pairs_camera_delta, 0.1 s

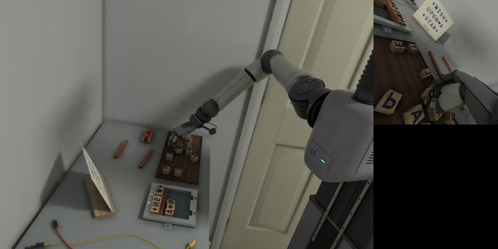R -31 92 1204, -19 87 46, -96 -6 -29, 21, tips 13 23 104, 20 56 105, 6 56 105, -8 34 52. Base. Camera 1495, 14 -87 -48

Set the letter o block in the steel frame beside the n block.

position x=+2 y=-17 z=-12 rotation rx=+0.1 ry=+0.7 rz=-0.1 grip=-15 thumb thumb_x=+0 thumb_y=+9 thumb_z=-2 index index_x=+0 index_y=-4 index_z=-1 middle middle_x=+0 middle_y=-5 middle_z=-2 ring ring_x=+0 ring_y=+0 ring_z=-2 | base forward=+0 left=+0 turn_left=+0.0
